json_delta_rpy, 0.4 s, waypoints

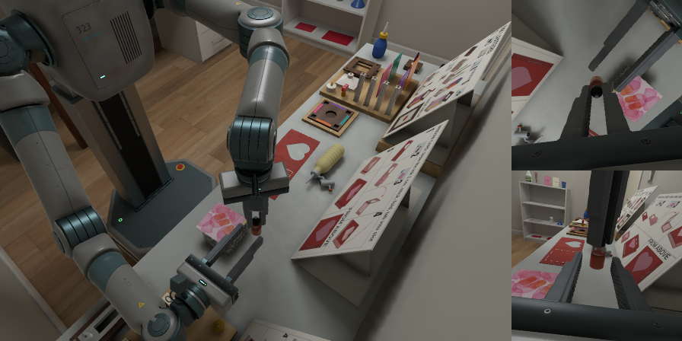R 687 -148 120, -1 100 -9, 100 1 0, 46. L 688 -118 156, 0 0 -100, -66 -75 0, 19. Base. Camera 912 -397 778, -39 49 -78, 80 60 -2

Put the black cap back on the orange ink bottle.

{"right": {"position": {"x": 0.3, "y": -22.7, "z": 2.1}}, "left": {"position": {"x": 40.7, "y": 36.6, "z": -42.8}, "rotation": {"roll": 0.1, "pitch": 0.2, "yaw": 10.2}, "grip": 0.10}, "base": {"forward": 0.1, "left": 0.0, "turn_left": 0.0}}
